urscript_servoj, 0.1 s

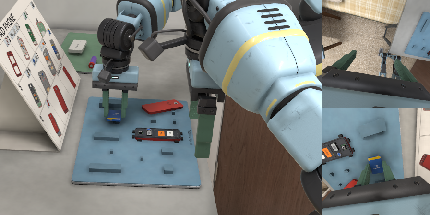R joints 131 41 -108 99 -85 78 -31, 533 -213 835, -1 -1 -100, 100 -3 -1, 33. L joints 145 63 -77 119 118 -113 63, 382 300 1076, 0 0 -100, 0 -100 0, 110. Torso joints 342. Base. Camera 479 1017 1467, -5 -89 -45, -100 2 6
servoj([2.2777, 0.7086, -1.8767, 1.7284, -1.4821, 1.3600, -0.5445]) # right
rq_move(178) # right
servoj([2.5337, 1.1046, -1.3463, 2.0856, 2.0573, -1.9736, 1.1030]) # left
rq_move(0) # left
set_torso([0.342])
set_base([0.000, 0.000, 0.0000])

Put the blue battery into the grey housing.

servoj([2.2922, 0.7117, -1.8680, 1.7348, -1.4701, 1.3760, -0.5252]) # right
rq_move(185) # right
set_base([0.000, 0.000, -0.0001])
